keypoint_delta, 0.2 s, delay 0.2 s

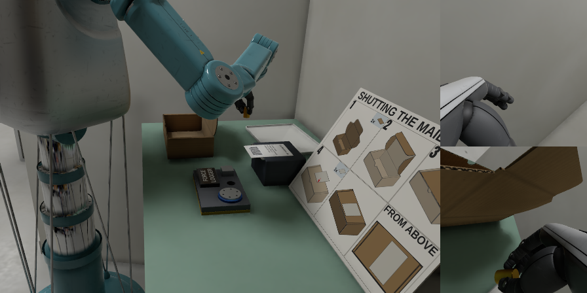R 95 348 1076, 27 95 14, -60 6 80, 12, tips 15 34 124, 21 61 125, 4 62 125. L -387 248 1324, 95 -18 -27, -25 11 -96, 96, tips 15 12 123, 21 -106 124, 4 -106 125. Base. Camera 476, 2 40 92, 100 -4 0

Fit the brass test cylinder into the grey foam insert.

R498464423487502484504503467t502518494i499488496m500494498 L500500500 B500500500
